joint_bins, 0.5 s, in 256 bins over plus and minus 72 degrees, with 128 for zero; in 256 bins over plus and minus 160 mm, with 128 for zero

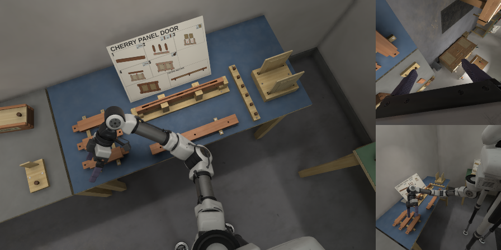R joints 19 54 -52 99 103 -96 -6, 632 312 232, -47 69 -56, -82 -9 57, 110. Torso joints 682. Base. Camera 390 23 1228, 26 -10 -96, -35 -94 0

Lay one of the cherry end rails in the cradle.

128 138 99 120 111 136 129 255 129 128 128 128
